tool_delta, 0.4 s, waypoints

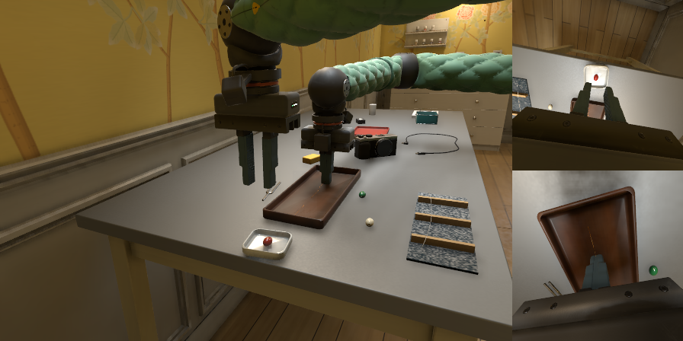R 154 274 759, 0 100 0, 87 0 -49, 0. L -3 164 469, 0 100 0, -87 0 49, 24. Camera 291, -1 31 95, 100 4 0

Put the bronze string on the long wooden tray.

R499500500500500500513 L500500500
